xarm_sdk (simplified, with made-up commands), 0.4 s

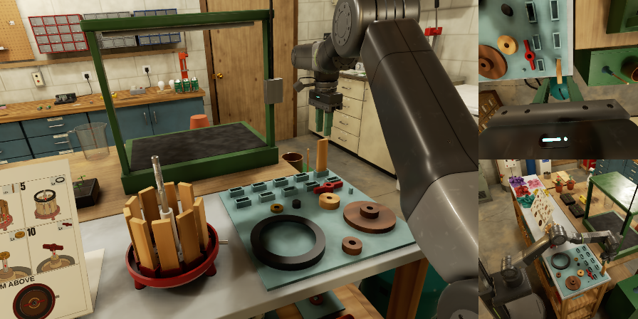R 739 -208 171, 0 0 -100, 100 2 0, 34. Base. Camera -14 273 471, 88 -24 -41, -29 -96 -7
arm.set_servo_cartesian([739.2, -208.4, 171.4, 179.9, -0.1, 91.3])
arm.set_gripper_position(261)
base.move(0.0, 0.0, 0.0)

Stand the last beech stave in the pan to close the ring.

arm.set_servo_cartesian([741.3, -210.4, 171.5, 179.9, -0.2, 90.8])
